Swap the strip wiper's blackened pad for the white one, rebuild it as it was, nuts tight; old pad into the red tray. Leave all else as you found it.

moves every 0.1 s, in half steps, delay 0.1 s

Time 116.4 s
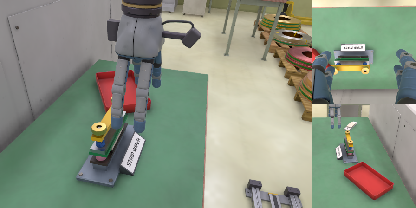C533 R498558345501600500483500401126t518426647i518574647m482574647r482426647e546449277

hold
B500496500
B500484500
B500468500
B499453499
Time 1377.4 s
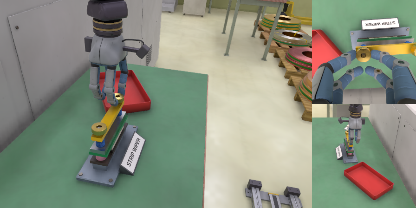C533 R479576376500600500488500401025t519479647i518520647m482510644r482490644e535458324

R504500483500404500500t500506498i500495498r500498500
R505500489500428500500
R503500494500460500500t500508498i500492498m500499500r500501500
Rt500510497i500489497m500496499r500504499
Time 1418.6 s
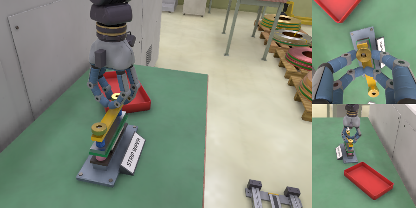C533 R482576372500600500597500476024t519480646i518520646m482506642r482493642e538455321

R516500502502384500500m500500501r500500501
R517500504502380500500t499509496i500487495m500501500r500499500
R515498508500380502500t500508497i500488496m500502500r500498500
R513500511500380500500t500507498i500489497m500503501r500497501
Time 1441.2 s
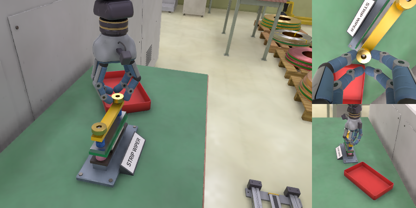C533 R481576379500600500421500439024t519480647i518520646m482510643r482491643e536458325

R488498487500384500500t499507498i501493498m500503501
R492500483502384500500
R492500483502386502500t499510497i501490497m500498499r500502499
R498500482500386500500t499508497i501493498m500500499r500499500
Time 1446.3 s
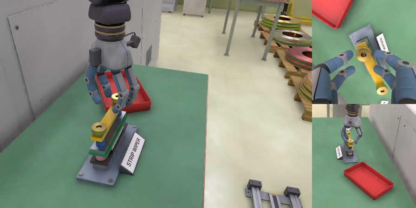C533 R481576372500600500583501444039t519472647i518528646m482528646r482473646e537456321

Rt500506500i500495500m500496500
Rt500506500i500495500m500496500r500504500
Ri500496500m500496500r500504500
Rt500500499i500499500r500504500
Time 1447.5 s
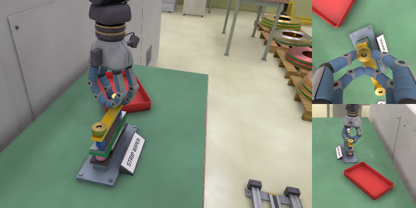C533 R481576372499600500589501454024t518481646i518520646m482507641r482493642e537456321

R514500496500414500500i500485495m500500501r500500501
R516500498502394500500t500510497i500486496m500502501r500499501
R518500502502384500500t499510497i500487496m500503501r500498501
R517500504502380500500t499507498i500491498m500505502r500495502
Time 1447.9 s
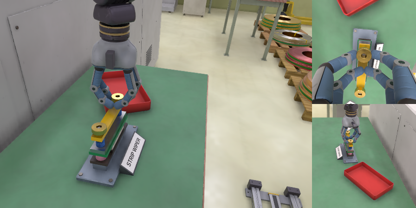C533 R484576371500600500599500514024t519481647i518521646m482508643r482492643e539455321

R515500510500380500500
R513500511500380500500t499507498i500491498m500504502r500495502
R510500515502382500500t500504499i501494498m500505501r500495501
R508500515502382500500
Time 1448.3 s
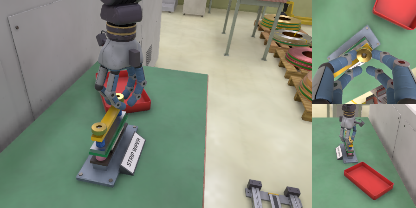C533 R487576373500600500556500583025t519480647i518521647m482512645r482487645e540455322

R504500518500382500500i501493498
R500500518500380500500i501492498
R498500516500380500500t499505498i501492498
R496498517502382500500i501492498m500499500r500501500
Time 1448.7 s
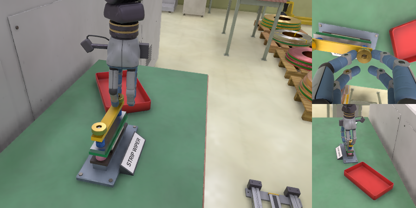C533 R488576377500600500477500597025t519480647i518521647m482516645r482484645e540456324

R490500515502382500500i501491497
R487500514500382502500t500507498i501490497m500497499r500503499
R485500508500380500500i501491497r500502499
R485498508502380500500i501491497r500502499
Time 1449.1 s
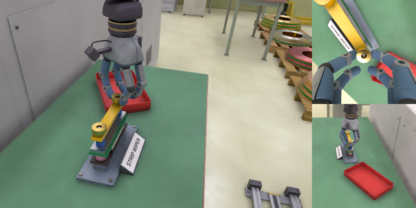C533 R485576379500600500413500550024t519480647i518520647m482514645r482486645e538457325

R482500504502382500500t499507498i501492498
R482500500500382502500t499506498i501492497m500501500r500499500
R482500498500382502500t499507498i501491497m500499500r500501500
R483500492502382500500t499506498i502493498m500501501r500499501
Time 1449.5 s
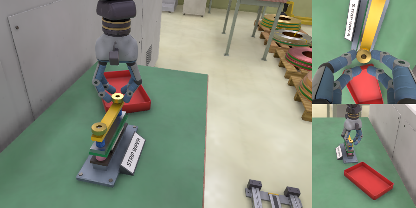C533 R482576380500600500405500469025t519480647i518521646m482513644r482486644e536458326

R485498490502382500500t499507498i502492498m500500501r500500501
R486500485502380500500t499509497i502491497m500499499r500501499
R490500483500380502500t499507498i502493498m500501500r500499500
R492500483500382502500i502492498m500500499r500500499
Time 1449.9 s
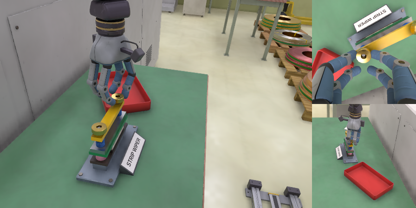C533 R479576378500600500458500409024t519480647i518520646m482513644r482487644e535458325

R498500482500382500500t500508498i502492498m500499500r500501500
R500500482502386500500t500510497i502489497m500497499r500503499
R504500483502404500500t500511496i502487496m500495499r500505499
R505500487500428500500t499509497i502489497m500498500r500502500
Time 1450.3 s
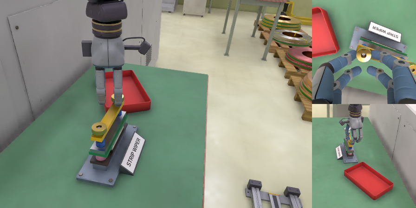C533 R479576374500600500536500407025t519480647i518520646m482512644r482488644e536457323

R501500492500460500500i502490497
Ri502490497m500501500r500499500
Rt499508498i502492498m500503501r500497501
Rt499506498i503494498m500504501r500495501
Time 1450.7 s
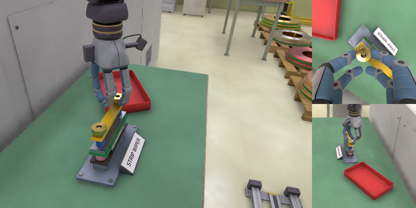C533 R480576373500600501558500419024t519480647i518520646m482511644r482489644e536457322

Rt500505499i502496499r500497501
R500500500498506500500t500502500i501499500m500499500r500501500
R498500502498514500500t501500500i500501500r500503499
R498500504500528500500t500500499m500498499r500502499
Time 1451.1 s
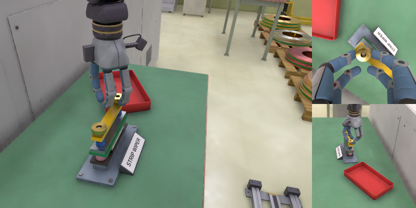C533 R480576373500600500557500418026t519479648i518520647m482514645r482486645e536457322

R497500506500546500500t500499499m500500499r500500499
R497500510500574500500i500501500m500501500r500499500
R498500514500598500500t500498500i500503500m500504500r500497500
R500500516500610500500t500494500i500507500m500510502r500490502
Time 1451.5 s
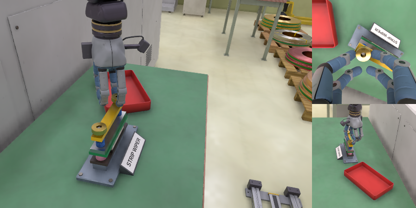C533 R479576375500600500519500402029t519477647i518522647m482512644r482488644e535458323

R502500518498612500500t500493500i500507500m500513502r500487502
R506500517498614500500t500496499i500504500m500512502r500488502
R510500515498614500500
R512500513500614500500t500501500m500504501r500496501
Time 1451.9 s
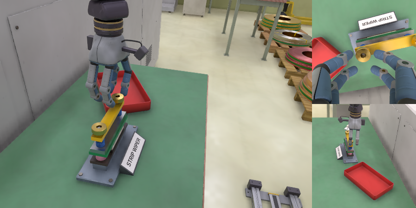C533 R480576378500600500444500417041t519471647i518528647m482525646r482475646e536458325

R513500511500612500500
R515500506500612500500r500498501
R517500504498614500500m500501500
R518500500498614500500r500499500
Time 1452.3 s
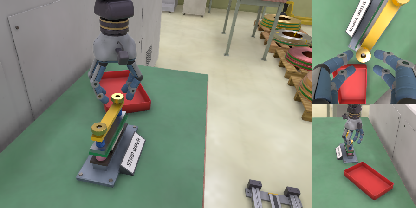C533 R482576380500600501402500481041t519472647i518528647m482527647r482472647e537458326

R518500498498614498500
R515500494498612498500
R513502492500612500500
R513500488500614500500
